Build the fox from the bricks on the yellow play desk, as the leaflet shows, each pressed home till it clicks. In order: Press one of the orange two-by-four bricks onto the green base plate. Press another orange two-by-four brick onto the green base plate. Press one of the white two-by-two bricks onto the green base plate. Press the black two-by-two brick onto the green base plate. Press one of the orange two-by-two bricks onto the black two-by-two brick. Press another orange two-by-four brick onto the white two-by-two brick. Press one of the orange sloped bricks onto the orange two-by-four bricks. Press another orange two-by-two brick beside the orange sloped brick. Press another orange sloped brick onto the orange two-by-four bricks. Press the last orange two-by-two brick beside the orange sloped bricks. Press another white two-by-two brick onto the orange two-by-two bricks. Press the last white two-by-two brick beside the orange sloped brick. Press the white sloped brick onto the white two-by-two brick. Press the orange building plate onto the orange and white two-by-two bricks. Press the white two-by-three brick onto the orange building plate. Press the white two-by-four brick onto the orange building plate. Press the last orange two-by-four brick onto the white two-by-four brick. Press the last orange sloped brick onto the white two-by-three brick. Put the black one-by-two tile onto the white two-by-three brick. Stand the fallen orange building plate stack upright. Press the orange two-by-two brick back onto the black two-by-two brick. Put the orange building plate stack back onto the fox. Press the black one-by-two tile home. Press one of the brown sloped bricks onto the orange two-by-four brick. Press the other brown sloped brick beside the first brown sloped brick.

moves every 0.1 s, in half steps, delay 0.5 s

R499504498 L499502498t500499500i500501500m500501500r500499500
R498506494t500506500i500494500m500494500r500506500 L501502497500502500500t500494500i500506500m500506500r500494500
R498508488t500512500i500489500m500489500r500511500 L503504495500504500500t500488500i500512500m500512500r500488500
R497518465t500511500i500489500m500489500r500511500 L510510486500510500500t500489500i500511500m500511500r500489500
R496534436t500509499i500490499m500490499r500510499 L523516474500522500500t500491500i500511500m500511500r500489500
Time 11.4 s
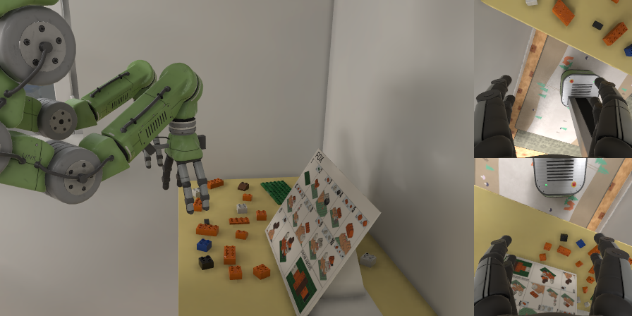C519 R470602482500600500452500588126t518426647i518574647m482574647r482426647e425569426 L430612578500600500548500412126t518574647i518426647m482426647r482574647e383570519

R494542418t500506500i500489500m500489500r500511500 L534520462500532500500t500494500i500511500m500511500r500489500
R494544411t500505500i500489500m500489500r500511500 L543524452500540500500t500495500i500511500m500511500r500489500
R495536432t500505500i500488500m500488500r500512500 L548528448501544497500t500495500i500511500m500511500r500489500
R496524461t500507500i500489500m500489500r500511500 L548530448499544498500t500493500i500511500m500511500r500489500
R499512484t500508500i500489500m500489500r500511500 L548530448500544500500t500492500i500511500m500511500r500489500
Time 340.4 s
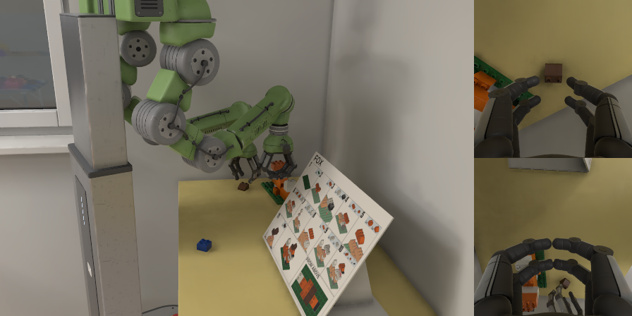C519 R533630578500600500403500475001t518491630i518508630m482507631r482493631e478595531 L510651635507599512416500554041t518529647i518471646m482472646r482529646e431602613

Rt500503498i500493496m500492494r500508494 L497506499i500504500m500505500r500495500
Rt500498500i500499499m500498498r500502498 Lt501497499
Rt500495502i500504502m500503501r500497501 Lt501486494i500518493m500515494r500485494
Lt500475489i500534485m500530485r500470485
L500504500500502500500t500469484i500543476m500536478r500464478
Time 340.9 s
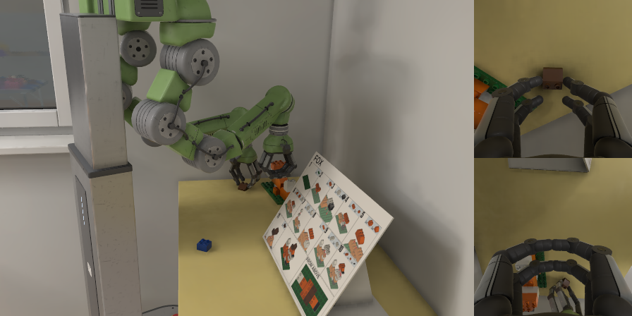C519 R533630578500600500403500475000t519494627i518505627m482505628r482495628e478595531 L510656635507599512416500554028t518521647i518477647m482478647r482522647e431603613

Rt500506497i500492495m500491494r500509495 Lt500471485i500541477m500523485r500476485
Rt500514492i500481487m500481486r500519487 Lt500472486i500540479m500521487r500478487
Rt500516489i500478483m500478482r500522482 Lt500473487i500538481m500520489r500480489
Rt500512492i500483487m500480485r500519485 Lt500474488i500537482m500519489r500481489
Rt500507496i500488492m500486491r500513491 Lm500518490r500481490
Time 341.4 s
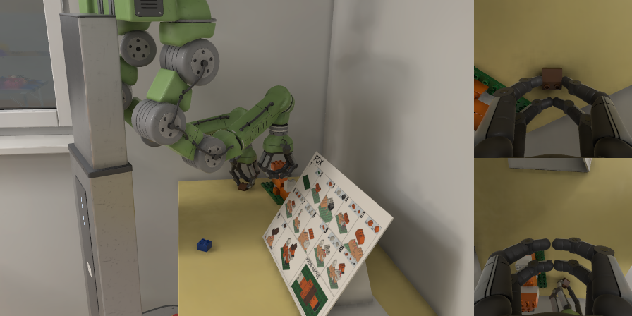C519 R533630578500600500403500475002t519489629i518507628m482508629r482492629e478595531 L510656635507599512416500554025t518519647i518478646m482495641r482505641e430603613

Rt499503498i500493496m500492495r500508495 L497500499t500475489i500535484m500517491r500482491
Rt500499501i500499500m500498499r500502499 L497496499t500476489r500483491
Rt500495502i500504502m500503502r500496502 L500484500t500476490i500534485m500517491
L500466500t500477490i501533485m500516491r500485491
Rm500502501 L500448500t500470485i501543476m500525484r500476484
Rt500506497i500492495m500491494r500509495 L500434500t500468483i501545474m500527482r500474482
Rt500514491i500482487m500481486r500519486 L512428498500506500500i501545474
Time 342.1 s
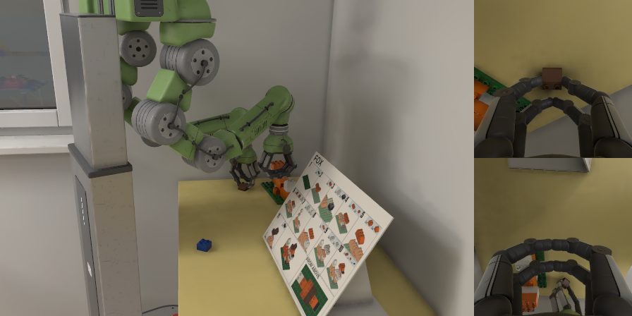C519 R533630578500600500403500475000t519493627i518504627m482506627r482495627e478595531 L510656635507599512416500555025t518518647i518478646m482495641r482505642e430603613

Rt500516489i500478483m500478482r500522482 L528432495500516500500i501545474r500474482
Rt500512492i500483487m500482486r500518486 L554438491500530500500
Rt500507496i500488492m500487491r500513491 L580448487500544500500
Rt499503498i500493496m500493496r500508495 L598454483500554500500
Rt499499501i500499500m500499500r500502500 L606456482500558500500
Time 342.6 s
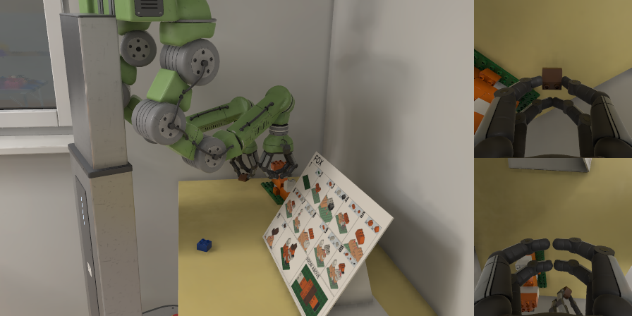C519 R533630578500600500403500475000t519490628i518506628m482507628r482493628e478595531 L511645635508599512416500555025t518518647i518478646m482495641r482505641e431599613

Rt500496502i500504502m500504502r500497502 L600462484500556500500
Rt500496502 L587476484500550500500
Rt500498501 L565496487499538498500
Rt500506496i500492495m500491494r500509494 L540516493501522496500
Rt500514491i500482487m500481486r500519486 L516526499501510497500
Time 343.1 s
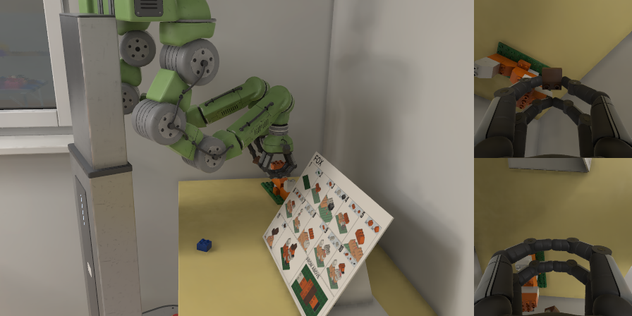C519 R533630578500600500403500475000t519493627i518504627m482505627r482494627e478595531 L528628633511599509438500579025t518518647i518478646m482495641r482505641e448592615

Rt500516489i500478483m500478483r500522482 L504520499i501545473
R498504501t500510494i500485489m500484489r500516488 L500510500499500498500i501545473
Rt500505497i500490494m500489494r500510493 L498506501i501545473
Rt500501500i500496498m500495498r500505498 Li501545473
Rt500497502i500502501m500501501r500499501 Li501545473
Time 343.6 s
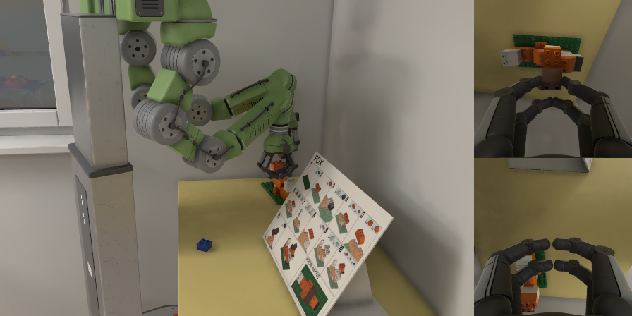C519 R533630578500600500403500475000t518491628i518506628m482507628r482493628e477595531 L549624629513599504474500596025t518518647i518478646m482495641r482505641e467586617

Rt500496502i500504502m500503502r500497502 Li501545473
Rr500497501 Li501545473
Rt500502499i500497499m500497499r500503498 Li501545473
Rt500510494i500486491m500486491r500514490 Li502545473
Rt500516489i500478483m500478483r500522483 Li502545473
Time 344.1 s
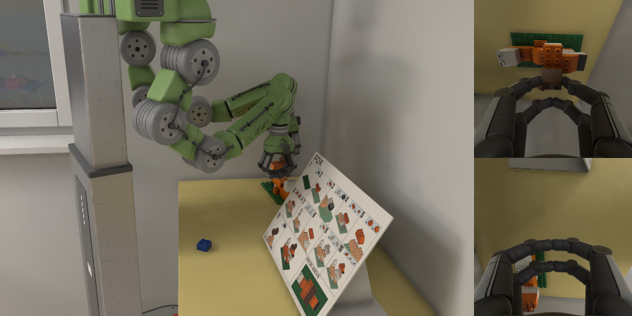C519 R533630578500600500403500475000t518493627i518504627m482506627r482494627e478595531 L550626629513599504475500597025t518518647i518478646m482495641r482505641e467587617

Rt500512491i500482486m500481485r500519485 Li502545473
Rt500507495i500488491m500487491r500513491 Li502545473
Rt500503498i500493496m500492495r500508496 Li502545473
Rt500499500i500499499m500498499r500502499 Li502545473
Rt500496502i500504502m500503502r500497502 Li502546473
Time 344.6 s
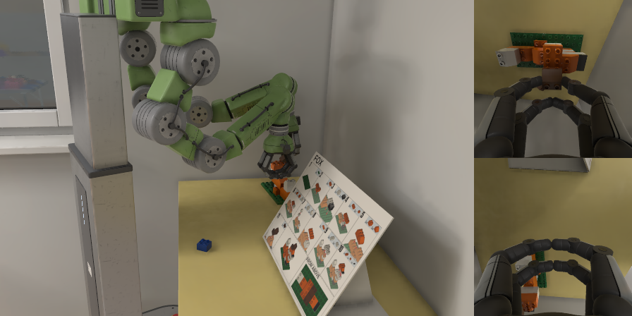C519 R533630578500600500403500475000t518492628i518504627m482506628r482494627e478595531 L550626629514599504475500597025t518518647i518478646m482495641r482505641e467587617

Rt500496502 Li502546473
Li502545473
Rt500506497i500492495m500491494r500509495 Li502545473
Rt500514491i500482487m500481486r500519487 Li502545473
Rt500516489i500478483m500478483r500522483 Li502545473
Rt500510494i500485490m500483488r500517488 Li502545473
Rt500505497i500490494m500489493r500510493 Li502545473
Rt500501499i500496497m500495497r500505497 Li502545473
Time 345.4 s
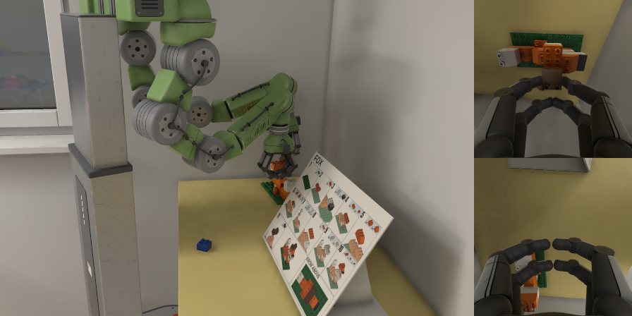C519 R533630578500600500403500475003t518489629i518508629m482508629r482492629e478595531 L550626629514599504475500597025t518518647i518478646m482495641r482505641e467587617

Rt500497502i500502501m500501501r500498501 Li502546473
Rt500496502i500504502m500503502r500496502 Li502546473
Ri500504502 Li502545473
Rt500503498i500497498m500496497r500504497 Li502545473
Rt500511493i500485490m500485489r500515490 L497502499500502500500i502546473
Rt500516489i500477482m500478482r500523482 L497502499499502498500i502546473
Rt500512492i500482487m500481486r500519486 L498504501499502498500i502546473
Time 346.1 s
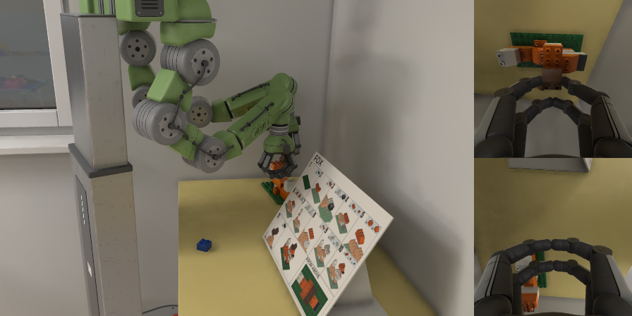C519 R533630578500600500403500475000t518491628i518505628m482507628r482493628e478595531 L550626629514599504475500597025t518518647i518478646m482495641r482505641e467587617

Rt500507496i500488492m500487492r500513492 L498508501499504498500i503546473
Rt501503498i500493496m500492496r500508496 L498508501i503545473
Rt501499501i500499500m500498500r500502500 L498508501i503545473e505498503
Rt500496502i500504502m500503502r500497502 L500508500i503546473e505498503
Rt500496502m500503501r500497502 L500508500i503546473e505496503
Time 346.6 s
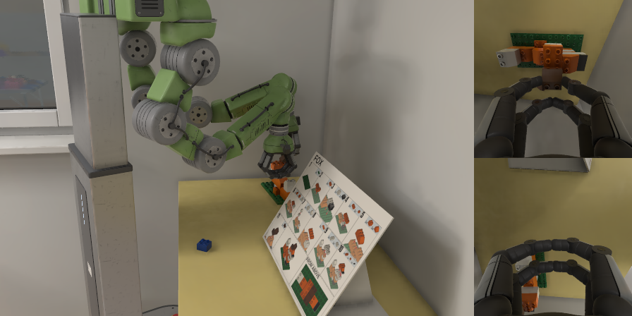C519 R533630578500600500403500475000t518493627i518504627m482506627r482494626e478595531 L550626629514599503476500597025t518518647i518478646m482495641r482505641e467588617

Rt500498501 L497508499i503546473e503494501
Rt500506496i500492495m500491494r500509494 L497512499i503545473e503496501
Rt500514491i500482487m500481486r500519486 L497514499i503545473e503498501
Rt500516489i500478483m500478483r500522482e503486503 L497516499i503545473e503500501
Rt500510494i500485489m500484489r500516488 L497518499t499469484i503545474
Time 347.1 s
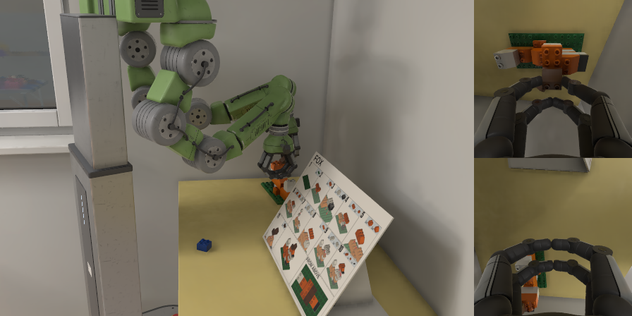C519 R533630578500600500403500475000t518490629i518506628m482507629r482493628e478596531 L550628629515599503477500597025t518518647i518478646m482495641r482505641e467589617

Rt500505497i500490494m500490494r500511493 L496518499i503545474
Rt500501500i500496498m500495498r500505498 Li503545474
Rt500497502i500502501m500502501r500499501 Lt500469484i503545474
Rt500496502i500504502m500503502r500497502 Li503545474
Rr500497501 L497514499i503545474
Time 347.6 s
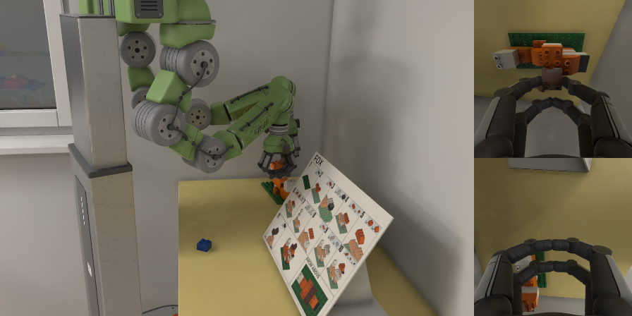C519 R533630578500600500403500475000t519494627i518504627m482505627r482494627e478595531 L550629629515599503477500597024t518518646i518478646m482495641r482505641e467590617

Rt500502499i500497499m500497499r500502498 Li503545474
Rt500510494i500486491m500486491r500514490 Li503545474
Rt500516489i500478483m500478483r500522483 Lt500476489i503536483m500521488r500479488
Rt500512491i500482486m500482485r500519486 L496512499t500491497i501513496m500508496r500492496
Rt500507495i500488491m500487491r500513491 L496510499t500501500i500500501m500499500r500501500
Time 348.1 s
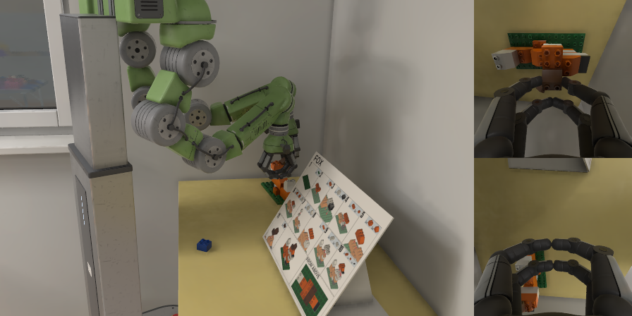C519 R533630578500600500403500475000t519491629i518506628m482507628r482493629e478595531 L550629629515599503477500597024t518518646i518478646m482495641r482505641e467590617

Rt500503498i500493495m500492495r500508495 L497508499t500501500i500499500
Rt500499500i500499499m500498499r500502499 L497504499t500502500i500499500m500499500r500501500
Rt500496502i500504502m500503502r500497502 L498500501t500502500i500499500m500499500r500501500
Rt500496502i500504502m500503502r500497502 L498498501t500505500i500495500m500492501r500508501
Lt500508500i500490500m500483503r500517503
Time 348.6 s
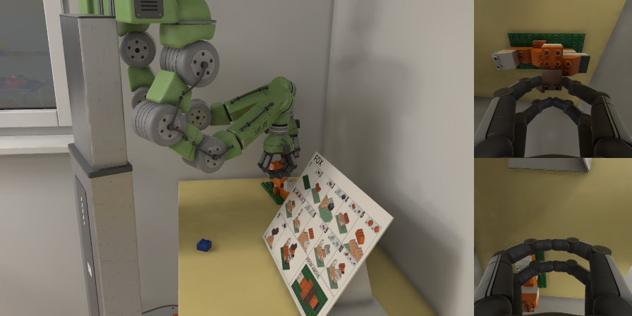C519 R533630578500600500403500475000t519494627i518504627m482505627r482494627e478595531 L550629629515599503477500597026t518519647i518477646m482494642r482506642e467590617

Rt500506497i500492495m500491494r500509495 L497500499t501506500i500492500m500483504r500517504
Rt500514491i500482487m500481486r500519487 Li500497500m500487503r500513503
Rt500516489i500478483m500478482r500522483 Li500502500m500493502r500507502
Rt500512492i500483487m500482486r500518486 Li500504500m500496501r500504501
Rt499507496i500488492m500487491r500513491
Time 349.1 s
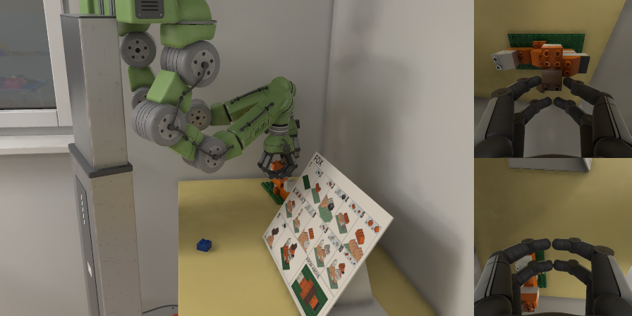C519 R533630578500600500403500475002t519489629i518507629m482508629r482492629e478595531 L550629629515599503477500597036t518525647i518473647m482489643r482511643e466590617

Rt499503498i500493496m500492495r500507495
Rt500499500i500499499m500498499r500501499
Rt500495502i500504502m500504502r500496502
Lm500499500r500501500
Ri500504502
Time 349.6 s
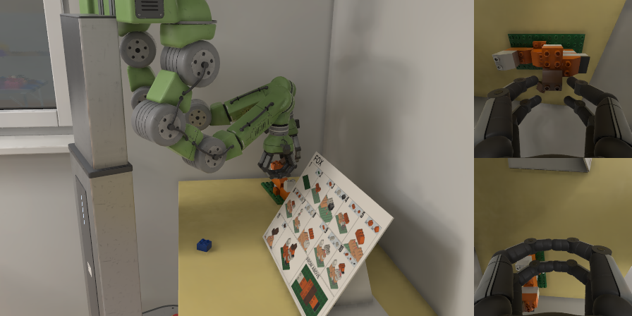C519 R533630578500600500403500475000t519494627i518504627m482505627r482495627e478595531 L549629629515599503477500597044t519529647i518470647m482472647r482528647e466590617

Rt500493507i500509508m500508508r500492508
Rt500474518i500528519m500527519r500473519
Rt500454519i500546519m500546519r500454519
Rt500448509i500553509m500553509r500447509
Rt500466500
Rt500484497i500521497m500522496r500479497
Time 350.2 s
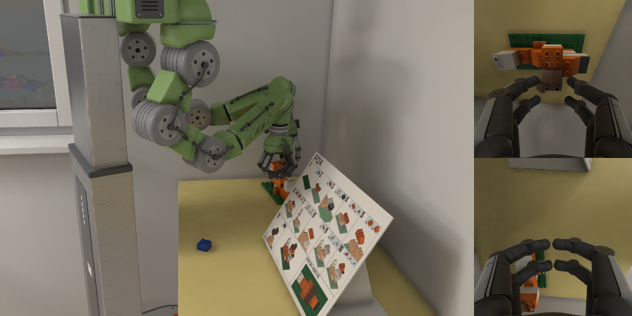C519 R533630578500600500403500475003t518489629i518508629m482509629r482491629e478595531 L549629629515599503477500597042t519529647i518471647m482471647r482529647e466590617

Rt500493498i500510498r500490498
Rr500495499
hold
Rt500502500i500499500m500499500r500502500
R498502501t500511500i500492500m500493500r500508500 L500498500
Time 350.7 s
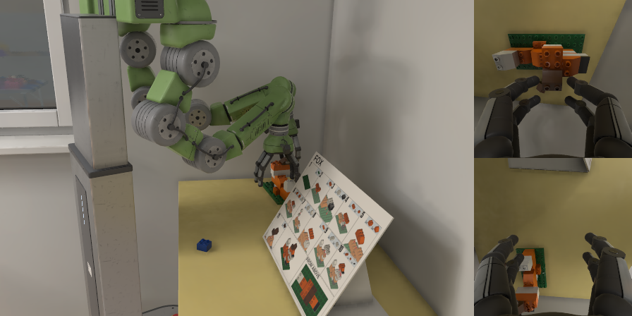C519 R533630578500600500403500475117t518432649i518565649m482565649r482435649e478595531 L549629629515599503477500597042t519529647i518471647m482471647r482529647e466590617

R498498501t500513500i500487500m500488500r500513500 L498494501
R500486500t500511499i500490499m500489499r500510499 L492486501498500501500
R504474499501500502500t500507499i500491499m500490499r500510499e508456504 L482476502499500503500e503488503
R521480500501502502500t500505500i500490500m500489500r500510500 L459478505499500504500
R542494501502504499500t500505500i500489500m500488500r500511500 L432488510500500506500
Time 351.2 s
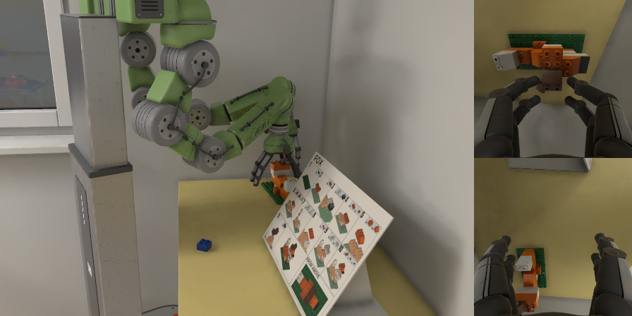C519 R533630578500600500403500475126t518426647i518575647m482574647r482425647e478595531 L549629629515599503477500597042t519529647i518471647m482471647r482529647e466590617

R563516500502508499500t500505500i500489500m500488500r500512500e543490524 L406504514499500509500
R578534502504510501500t500506500i500489500m500488500r500511500e552490525 L390516517497500511500e462496500
R589546503506512500500t500507500i500489500m500488500r500511500e561496524 L384524517497500511500
R595550501506512498500t500509500i500488500m500488500r500512500 L384526517497500509500
R593548501503512497500t500509500i500488500m500488500r500512500 L394522516497500511500
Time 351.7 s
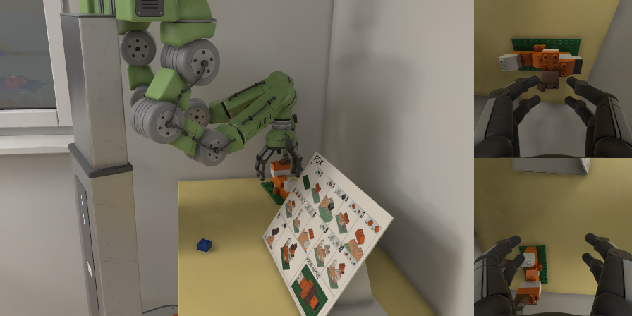C519 R535625578499600500403499475099t518442646i518557647m482557646r482443647e479591532 L545624629513599502477501597042t519529647i518471647m482471647r482529647e464589617

R592548504505512496500t500509500i500489500m500495500r500511500 L411518512499500511500
R580544518506512498500t500509500i500495500m500495500r500505500 L440516509499500509500
R560534537506512498500t500512500i500496500m500496500r500504500 L468510504
R535520562505512496500t500504500i500492499m500492499r500508499 L486508502
R509510585505512496500i500499500m500499500r500501500
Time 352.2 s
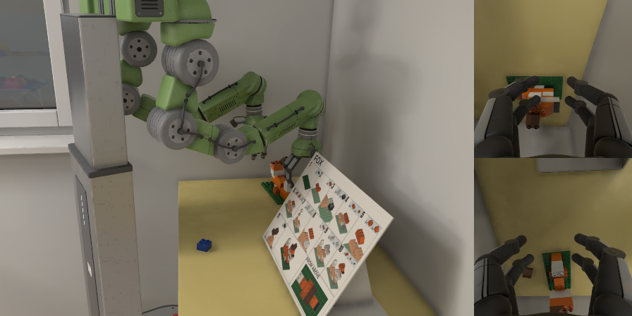C519 R557634579498600504401498484072t518452646i518540647m482538647r482460647e494592539 L516627633506600500477501597042t519529647i518471647m482471647r482529647e442595616

R493502601506512498500t500503500i500500499m500501500
R487498607506512498500t500510498i500489497m500489497r500511497
R487498607506512498500t500501500i500501500m500501500r500499500e507490529 Le493452498
R486500606506510498500t500501501i500503501e514480556
R487506597504510499500t500499501e513472553 L497502499
